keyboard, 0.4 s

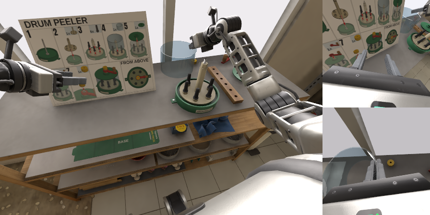R 145 292 628, -32 62 72, 91 0 41, 5. L -266 259 345, 38 57 72, 89 0 -46, 52. Base. Head -23 49. Camera 415, 0 76 65, 100 0 0

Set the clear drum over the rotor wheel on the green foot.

R> d13 r91 s28 e1 x5
